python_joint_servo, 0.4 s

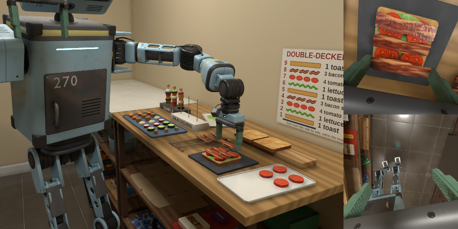R joints -11 141 48 102 -41 92 -135, 360 -240 466, 0 0 -100, 0 -100 0, 110. L joints 97 39 -107 66 96 -72 -82, 562 335 67, -1 0 -100, -95 31 1, 101. Torso joints 508. Base. Camera 1132 -589 457, -66 71 -25, 73 68 0
right.servo_j([-0.187, 2.469, 0.844, 1.788, -0.712, 1.609, -2.360])
right.gripper.move(0.110)
left.servo_j([1.697, 0.685, -1.873, 1.158, 1.681, -1.258, -1.429])
left.gripper.move(0.101)
torso.move(0.508)
base.move(0.000, 0.000, 0.000)

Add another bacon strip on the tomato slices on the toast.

right.servo_j([-0.187, 2.468, 0.844, 1.787, -0.711, 1.609, -2.360])
left.servo_j([1.691, 0.673, -1.869, 1.138, 1.678, -1.254, -1.434])
left.gripper.move(0.100)
